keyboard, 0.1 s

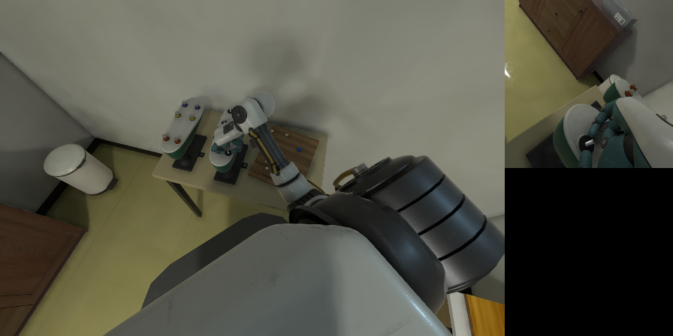R -85 607 394, 0 100 0, -100 0 -10, 9, tips 18 29 107, 18 63 108, 7 44 65, -10 42 58, -22 41 52. Base. Head -33 61. Camera 785, 0 88 48, 100 0 0

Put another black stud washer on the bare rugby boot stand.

> thumb 0 -2 1 index 0 3 1
